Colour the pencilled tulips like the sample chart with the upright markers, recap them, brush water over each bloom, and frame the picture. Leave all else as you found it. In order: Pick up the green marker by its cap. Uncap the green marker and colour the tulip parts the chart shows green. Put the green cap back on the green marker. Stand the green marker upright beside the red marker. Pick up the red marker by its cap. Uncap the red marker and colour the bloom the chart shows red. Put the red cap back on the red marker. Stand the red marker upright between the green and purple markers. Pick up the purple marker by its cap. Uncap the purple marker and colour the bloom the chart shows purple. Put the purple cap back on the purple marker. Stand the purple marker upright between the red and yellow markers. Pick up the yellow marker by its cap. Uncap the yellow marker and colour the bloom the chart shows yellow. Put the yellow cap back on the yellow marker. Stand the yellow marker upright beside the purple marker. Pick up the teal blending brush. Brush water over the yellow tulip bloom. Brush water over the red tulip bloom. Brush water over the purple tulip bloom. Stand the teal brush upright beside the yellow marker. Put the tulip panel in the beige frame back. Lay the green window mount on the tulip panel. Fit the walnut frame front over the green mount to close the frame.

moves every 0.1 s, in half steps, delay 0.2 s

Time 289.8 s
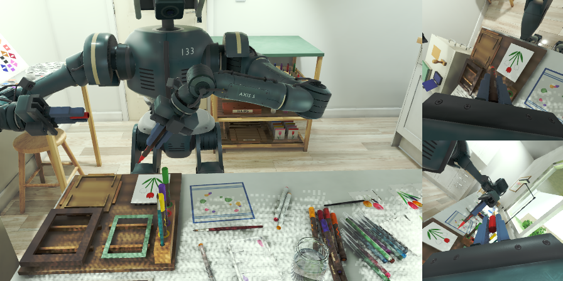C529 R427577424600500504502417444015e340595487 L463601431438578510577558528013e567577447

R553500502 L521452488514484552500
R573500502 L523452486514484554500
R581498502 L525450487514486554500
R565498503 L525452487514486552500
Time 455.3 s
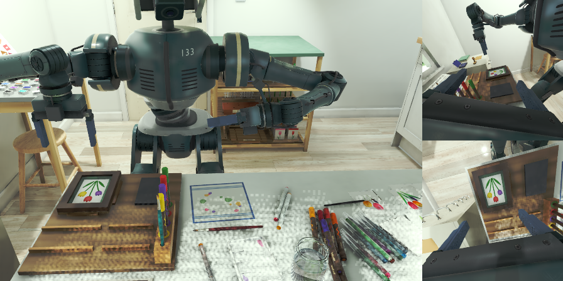C529 R409601430499600500600501504110e345563463 L499593444401515496503545589110e600587505

done
